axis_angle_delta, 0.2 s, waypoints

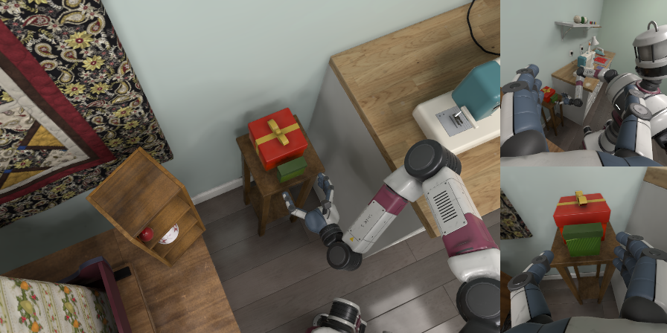R 454 -446 94, 68 -67 -30, -70 -71 0, 96, tips 0 -58 145, 23 56 147, 0 56 147, -23 56 147. L 430 103 707, -32 -94 -11, -95 32 3, 126, tips 0 76 145, 23 -74 147, 0 -74 147, -23 -74 147. Camera 464 -55 1278, 13 -31 -94, -92 -38 0

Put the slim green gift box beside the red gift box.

done
